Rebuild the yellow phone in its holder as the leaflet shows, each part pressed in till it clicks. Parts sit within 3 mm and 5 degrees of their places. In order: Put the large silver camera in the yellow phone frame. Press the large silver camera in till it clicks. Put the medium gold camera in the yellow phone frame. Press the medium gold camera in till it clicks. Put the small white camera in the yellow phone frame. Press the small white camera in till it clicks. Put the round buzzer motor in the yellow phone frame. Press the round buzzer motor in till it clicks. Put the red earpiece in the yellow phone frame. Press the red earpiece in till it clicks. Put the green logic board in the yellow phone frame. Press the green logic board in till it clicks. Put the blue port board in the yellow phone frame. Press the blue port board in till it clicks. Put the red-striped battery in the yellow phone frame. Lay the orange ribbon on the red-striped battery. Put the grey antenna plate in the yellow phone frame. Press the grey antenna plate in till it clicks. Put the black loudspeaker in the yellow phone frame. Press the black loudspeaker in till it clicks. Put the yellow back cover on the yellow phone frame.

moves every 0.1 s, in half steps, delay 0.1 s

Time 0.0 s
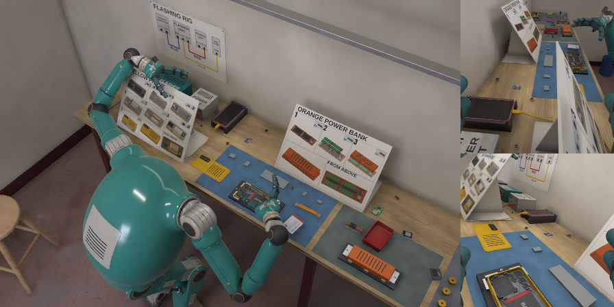C549 R518865518474510596592472528126t500425646i512574647m488574647e500923442 L432839641582529450447505415126t500575645i512426647m488426647e341874637

hold
R500496500e498492492 L500496500
R500486500e495476476 L498484499e511500504
R500474500e492460470 L499470497e519494506
R498462499501500498500e493448473 L501460498501500498500e519480504
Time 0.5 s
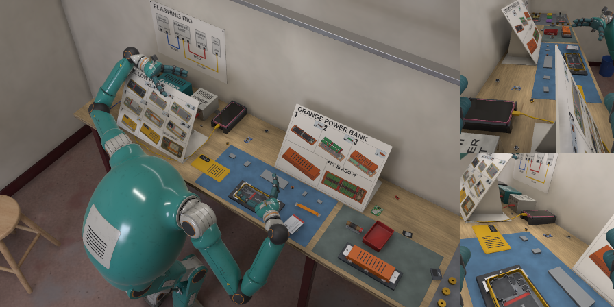C549 R518863518474510596592472528126t500425646i512574647m488574647e500921440 L432836640582529450447505415126t500575645i512426647m488426647e342873637

R498450499e496442475 L498452499e516466504
R499442497e505436475 L498444499e516458504
R501448498e503444483 L500448500e514458503
R500456500e497452489 L500456500502500501500e509462500
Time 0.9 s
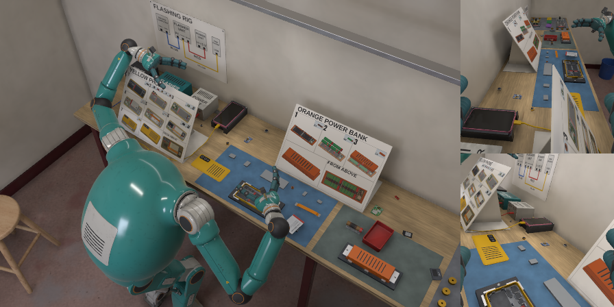C549 R518851518474510596592471528126t500425646i512574647m488574647e500908434 L432825640582528450447505416126t500575645i512426647m488426647e346867638

R500458500501500498500e493454492 L498456499e508462498
R498454499e494450490 L499454497501500498500e506460497
R498454499e493450492 L498454499e505458496
R500454500e495450493 L498454499e506456494
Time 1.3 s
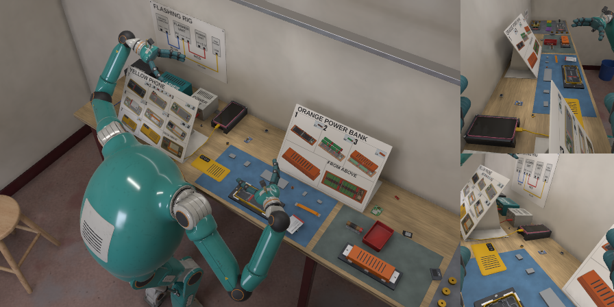C549 R518840518474509596591470527126t500425646i512574647m488574647e499894431 L431813640582528450447507416126t500575645i512426647m488426647e349855638

R500454500e493450492 L498454499e506454494
R498458499500500500500e491452492 L501458498e505456491
R498460499e491452492 L500458500e503456490
R500464500e492452491 L500464500e504458489
